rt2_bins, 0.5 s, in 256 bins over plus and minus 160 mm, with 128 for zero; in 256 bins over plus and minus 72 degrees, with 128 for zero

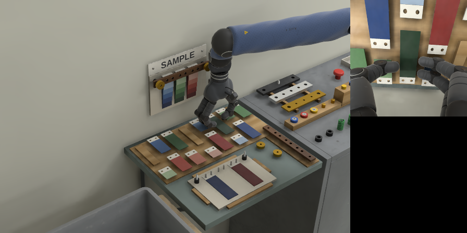R 827 -203 23, 0 0 -100, 12 99 0, 38, tips 0 -31 158, 15 29 160, -15 30 160. Base. Camera -318 1038 1225, 61 -55 -57, -67 -74 0

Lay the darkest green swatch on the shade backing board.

0 128 128 122 128 128 128 191 128 128 128 128 128 128 128 128 128 128 128 128
